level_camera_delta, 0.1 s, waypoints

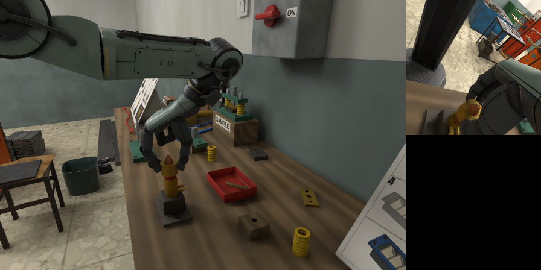R -88 261 510, 0 100 1, -100 0 8, 33, tips 19 29 149, 31 80 150, 9 81 150, -14 52 68. Camera 396, -1 35 94, 100 3 0

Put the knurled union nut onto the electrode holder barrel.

R500511498499458500485t502518496i499491498m500492497r500499500
